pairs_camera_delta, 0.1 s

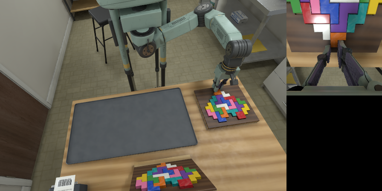R 390 -45 785, 9 55 83, -99 16 1, 16. Base. Camera 704, -10 -55 -83

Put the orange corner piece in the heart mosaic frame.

position x=+0 y=+2 z=+3 rotation rx=-0.1 ry=+0.0 rz=+0.0 grip=-7 | base forward=+0 left=+0 turn_left=+0.0
